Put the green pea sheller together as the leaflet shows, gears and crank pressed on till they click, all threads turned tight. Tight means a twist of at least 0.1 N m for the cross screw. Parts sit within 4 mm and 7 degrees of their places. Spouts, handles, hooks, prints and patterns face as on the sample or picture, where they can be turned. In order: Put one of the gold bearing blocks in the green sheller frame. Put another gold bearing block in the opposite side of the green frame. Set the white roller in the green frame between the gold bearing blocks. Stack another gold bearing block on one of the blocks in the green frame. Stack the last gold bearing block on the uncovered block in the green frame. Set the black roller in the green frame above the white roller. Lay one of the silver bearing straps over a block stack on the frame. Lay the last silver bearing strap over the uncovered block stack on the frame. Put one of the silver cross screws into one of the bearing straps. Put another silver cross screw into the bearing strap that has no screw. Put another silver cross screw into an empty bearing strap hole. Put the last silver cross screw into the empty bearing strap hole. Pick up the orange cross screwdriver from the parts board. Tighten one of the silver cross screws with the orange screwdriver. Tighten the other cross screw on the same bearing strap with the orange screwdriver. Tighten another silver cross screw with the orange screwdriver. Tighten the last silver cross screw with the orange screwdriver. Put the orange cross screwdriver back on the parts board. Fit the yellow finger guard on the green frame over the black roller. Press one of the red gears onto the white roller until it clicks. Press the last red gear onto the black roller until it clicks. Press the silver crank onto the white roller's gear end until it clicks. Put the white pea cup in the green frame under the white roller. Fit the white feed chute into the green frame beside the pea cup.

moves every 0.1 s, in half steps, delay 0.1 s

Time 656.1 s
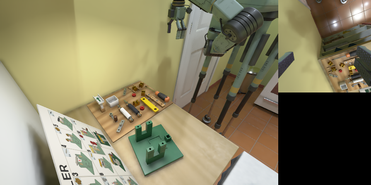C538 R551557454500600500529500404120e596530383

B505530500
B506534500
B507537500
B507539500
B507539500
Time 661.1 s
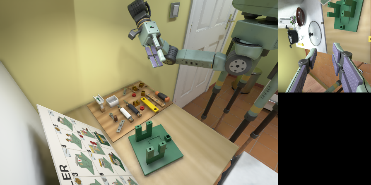C538 R516564373529571436467570563034e550581454

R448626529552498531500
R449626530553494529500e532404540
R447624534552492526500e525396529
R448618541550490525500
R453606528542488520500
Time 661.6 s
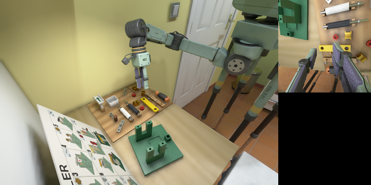C538 R501598382510597478450524584034e553567458

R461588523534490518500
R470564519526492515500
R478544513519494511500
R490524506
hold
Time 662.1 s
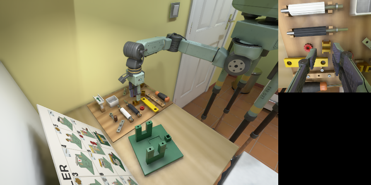C538 R494615386500600500443500583034e551567455

hold
hold
R496500514
R493500528
R491500532
